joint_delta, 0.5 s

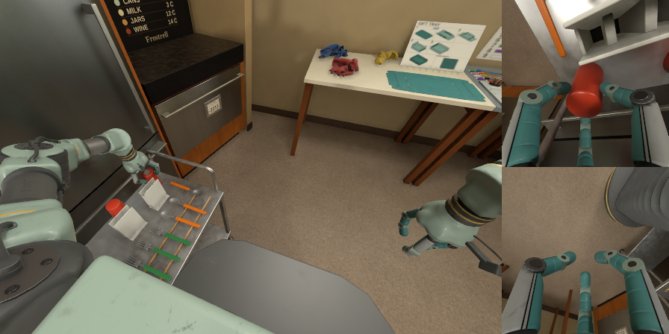R joints 81 61 -84 123 -131 110 116, 402 -289 440, 0 0 -100, 0 100 0, 34, tips 0 -25 146, 22 12 146, -21 12 147. L joints 61 66 -93 50 119 -58 5, 455 654 251, 17 3 -99, -97 -17 -17, 50, tips 0 33 147, 28 -17 146, -29 -17 147. Torso joints 358. Base. Head 20 48. Camera 99 28 916, 63 23 -74, 34 -94 0

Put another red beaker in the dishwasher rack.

R500500500501500500500501i500500501m500500500 L529524499540484474534484t500487496i484510494m517510493 B500500500
